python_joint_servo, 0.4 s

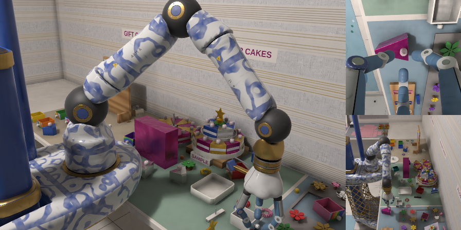R joints 42 41 -32 102 29 45 -57, 250 -429 892, 0 1 -100, 85 -53 -1, 32, tips 0 -24 146, 21 12 147, -20 12 147. Torso joints 557. Base. Camera -321 -692 1391, 67 65 -36, 70 -71 2
arm.servo_j([0.736, 0.720, -0.556, 1.788, 0.511, 0.788, -0.997])
arm.gripper.move(0.032)
arm.move_thumb(0.000, -0.024, 0.146)
arm.move_index(0.021, 0.012, 0.147)
arm.move_middle(-0.020, 0.012, 0.147)
torso.move(0.557)
base.move(0.000, 0.000, 0.000)

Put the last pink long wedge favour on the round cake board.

arm.servo_j([0.752, 0.733, -0.551, 1.770, 0.514, 0.784, -1.008])
arm.move_index(0.020, 0.012, 0.147)
